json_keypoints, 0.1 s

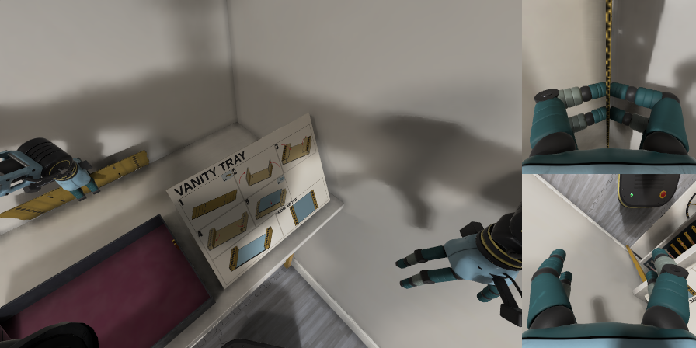R 316 -299 172, 0 0 -100, 0 100 0, 112, tips 19 -66 131, 19 66 131, -19 66 131, -19 -66 131. L 459 614 95, 34 40 -85, 54 65 52, 0, tips 19 6 107, 19 -7 108, -19 -7 108, -19 6 108. Base. Head 10 49. Camera 130 14 619, 65 11 -75, 17 -99 0
{"right": {"points": [315.9, -299.3, 292.1, 315.6, -365.3, 172.1, 315.6, -233.6, 172.1], "thumb": [18.6, -65.9, 131.1], "index": [18.6, 65.7, 131.2], "middle": [-18.6, 65.7, 131.2], "ring": [-18.6, -65.8, 131.2]}, "left": {"points": [419.1, 565.3, 196.9, 464.8, 620.1, 99.9, 453.9, 607.0, 89.5], "thumb": [18.5, 6.0, 107.5], "index": [18.6, -6.9, 107.7], "middle": [-18.6, -7.0, 108.0], "ring": [-18.6, 5.9, 107.8]}, "base": [0.0, 0.0, 0.000], "head": [0.173, 0.848]}

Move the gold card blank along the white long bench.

{"right": {"points": [315.4, -299.8, 292.1, 315.3, -365.6, 172.1, 315.3, -233.9, 172.1], "thumb": [18.6, -65.8, 131.2], "ring": [-18.6, -65.7, 131.2]}, "left": {"points": [411.4, 557.2, 213.9, 457.2, 612.1, 117.0, 446.3, 599.0, 106.5], "thumb": [18.5, -4.7, 99.0], "index": [18.6, 8.1, 93.7], "middle": [-18.6, 9.0, 94.0], "ring": [-18.6, -8.2, 93.8]}}
